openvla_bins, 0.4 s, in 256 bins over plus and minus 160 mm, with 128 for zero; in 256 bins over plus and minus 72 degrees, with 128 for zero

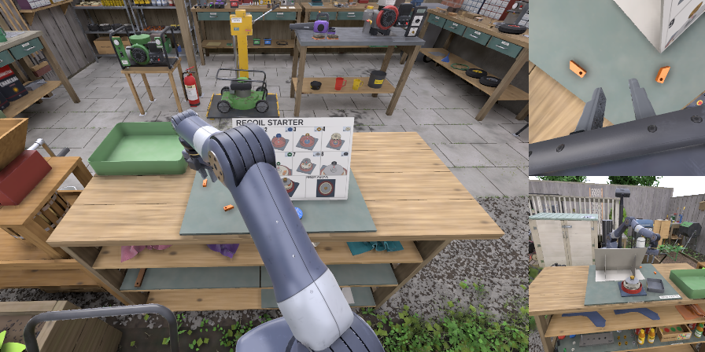R -196 2 824, 11 67 74, 88 28 -39, 34. Base. Camera 690, 0 -72 -70

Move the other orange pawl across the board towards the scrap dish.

148 150 109 134 149 144 79 128 128 128
